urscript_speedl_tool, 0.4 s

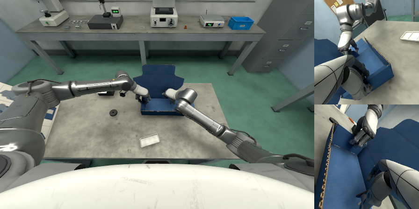R 86 639 475, 2 96 26, -75 -16 65, 26, tips 14 18 122, 17 74 123, 7 47 80, -11 43 69. L -100 622 442, -6 100 1, -100 -6 1, 9, tips 16 -35 132, 25 -60 131, 7 -62 130, -11 -46 61. Base. Head 0 56. Camera 677, 0 83 56, 100 0 0

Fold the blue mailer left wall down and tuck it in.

speedl(in_tool([0.000, 0.000, 0.000, 0.00, 0.00, 0.00]), a=5) # right
rq_move(197) # right
set_thumb([0.000, 0.003, -0.001]) # right
set_index([0.000, 0.000, 0.000]) # right
set_middle([0.000, 0.000, 0.000]) # right
set_ring([0.000, 0.000, 0.005]) # right
speedl(in_tool([0.000, 0.000, 0.000, 0.00, 0.00, 0.00]), a=5) # left
rq_move(255) # left
set_thumb([0.000, 0.000, 0.000]) # left
set_index([0.000, 0.000, 0.000]) # left
set_middle([0.000, 0.000, 0.000]) # left
set_ring([0.000, 0.000, 0.000]) # left
set_base([0.000, 0.000, 0.000])
set_head([0.00, 0.00])
